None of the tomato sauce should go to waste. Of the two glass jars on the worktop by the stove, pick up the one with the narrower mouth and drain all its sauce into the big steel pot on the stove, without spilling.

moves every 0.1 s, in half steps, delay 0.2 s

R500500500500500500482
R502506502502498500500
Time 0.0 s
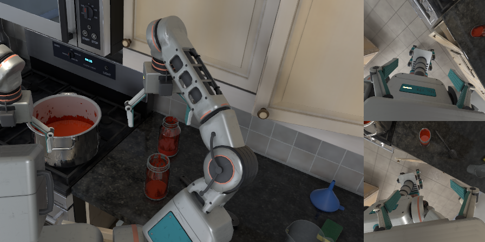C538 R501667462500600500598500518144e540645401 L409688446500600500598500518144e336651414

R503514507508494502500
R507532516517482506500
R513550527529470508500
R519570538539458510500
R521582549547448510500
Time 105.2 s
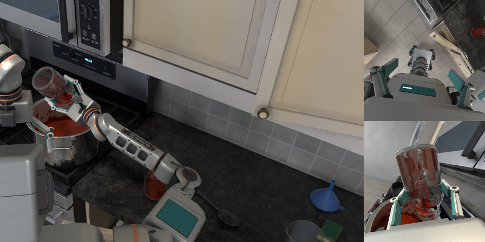C538 R405711557425492566556439556095e525738473 L409688446500600500598500518144e336651415

hold
hold
hold
hold
hold
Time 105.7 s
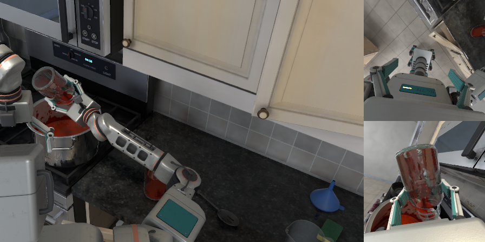C538 R405711557425492566556439556095e525738473 L409688446500600500598500518144e336651415

hold
hold
hold
hold
hold
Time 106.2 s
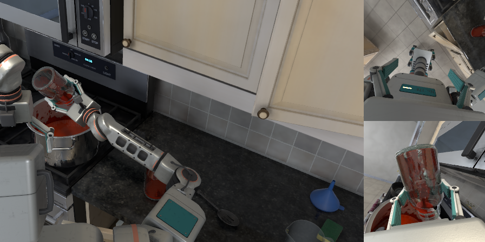C538 R405711557425492566556439556095e525738473 L409688446500600500598500518144e336651415

hold
hold
hold
hold
hold
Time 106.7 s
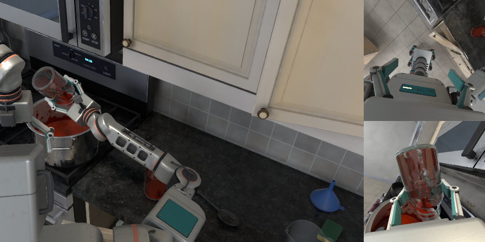C538 R405711557425492566556439556095e525738473 L409688446500600500598500518144e336651415

hold
hold
hold
hold
hold
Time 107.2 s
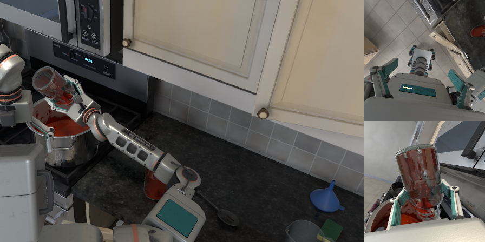C538 R405711557425492566556439556095e525738473 L409688446500600500598500518144e336651415

hold
hold
hold
hold
hold
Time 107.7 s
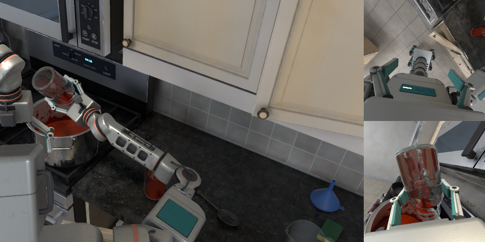C538 R405711557425492566556439556095e525738473 L409688446500600500598500518144e336651415

hold
R502496500497500504500
R504494503493500507500
R507490506483498515500
R511488508475498522500
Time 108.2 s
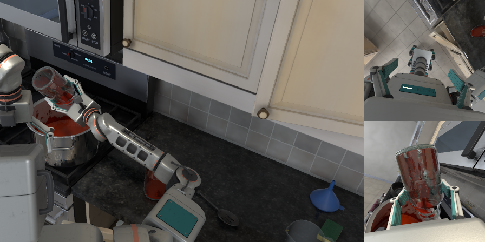C538 R405711557425491566557439556095e525738473 L409688446500600500598500518144e336651415

R514486511468498528500e496514499
R518486514463498531500
R519488516463498533500
R521488518462498535500
R521492518460498535500
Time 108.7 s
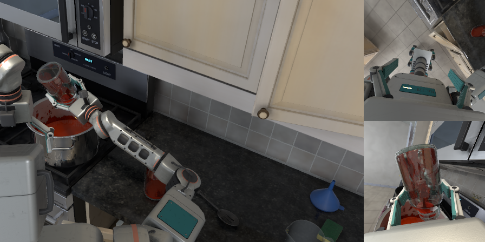C538 R407709559426492567563458565095e525739473 L409688446500600500598500518144e336651414

R521494518460496535500
R521498518460496535500
R521500518461498533500
R521502518461498533500
R519504518461498533500
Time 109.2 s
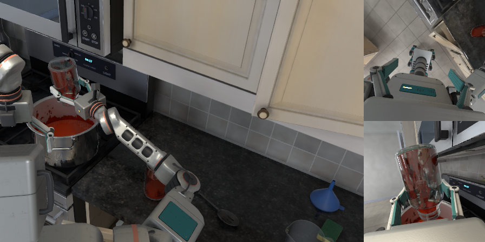C538 R411708563426493567567493573095e524741473 L409688446500600500598500518144e336651414

R519508518462498535500
R519510518462498535500
R519512518463498533500
R517512516465498530500
R514510511473498523500
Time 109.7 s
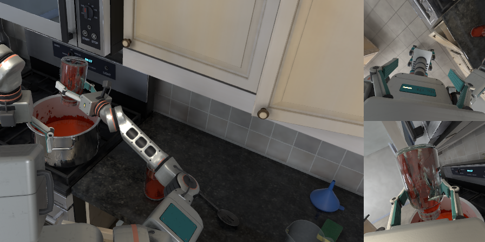C538 R415709567427495568564528571095e524744473 L409688446500600500598500518144e336651414

R509508508480498516500
hold
R502502502495500505500
hold
hold
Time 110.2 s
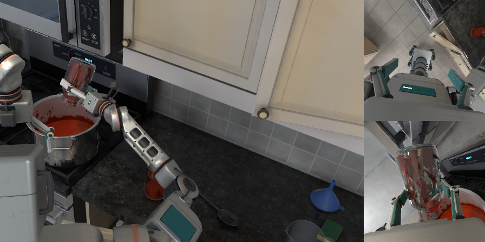C538 R418711569426496568557550565095e523747472 L409688446500600500598500518144e336651414

hold
hold
R500496498e510484500
Re520466502
Re526454501
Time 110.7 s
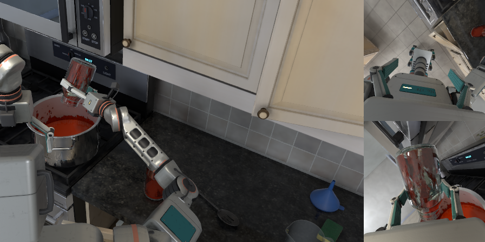C538 R418712569427496568557551565095e523747472 L409688446500600500598500518144e336651414

Re526450501
Re524448501
hold
hold
hold
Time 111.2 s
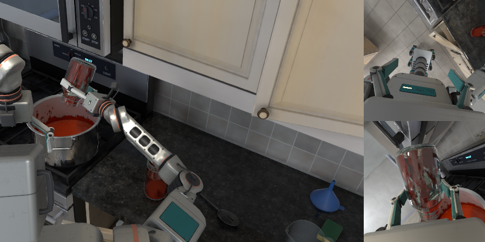C538 R418711569427495568557551565095e527740472 L409688446500600500598500518144e336651414

hold
hold
hold
hold
hold
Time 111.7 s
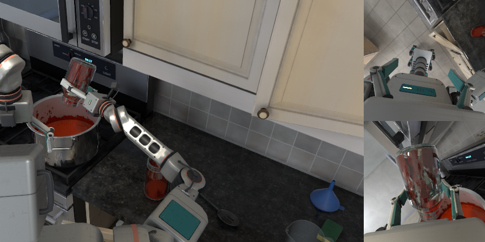C538 R418712569427496568557551565095e528737472 L409688446500600500598500518144e336651414

hold
hold
hold
hold
hold
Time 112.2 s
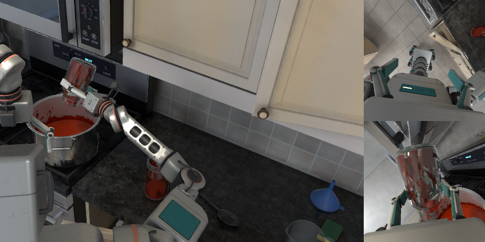C538 R418711569427496568557551565095e528737472 L409688446500600500598500518144e336651414

hold
hold
hold
hold
hold
